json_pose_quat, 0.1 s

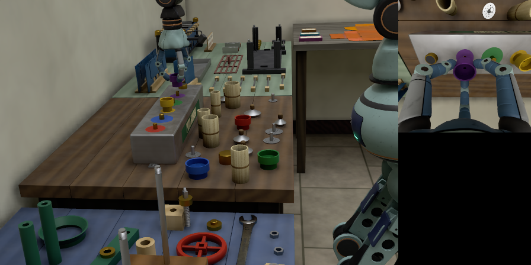R 605 -114 949, 0 0 -100, 50 87 0, 38, tips 0 -27 146, 23 13 146, -24 14 146. Base. Camera 252 1434 1352, 17 -92 -35, -98 -16 -6
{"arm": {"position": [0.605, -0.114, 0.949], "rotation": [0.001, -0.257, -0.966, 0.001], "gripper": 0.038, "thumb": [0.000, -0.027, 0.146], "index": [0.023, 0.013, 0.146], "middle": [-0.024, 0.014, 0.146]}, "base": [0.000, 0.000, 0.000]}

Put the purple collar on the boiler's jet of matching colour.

{"arm": {"position": [0.605, -0.113, 0.947], "gripper": 0.024, "thumb": [0.000, -0.014, 0.141], "index": [0.007, 0.004, 0.138], "middle": [-0.007, 0.003, 0.139]}}
